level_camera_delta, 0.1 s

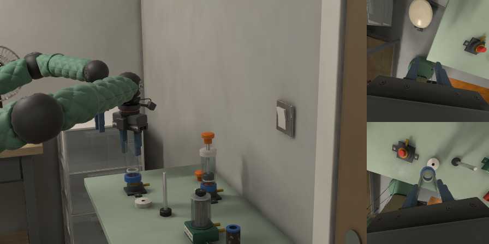R -177 537 1723, 0 100 -1, 78 -1 -62, 47. L -320 541 2025, 0 100 0, 40 0 -92, 38. Camera 724, -1 25 97, 100 2 0

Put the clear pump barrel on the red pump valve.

R493494556501486500490 L500500500500500500500
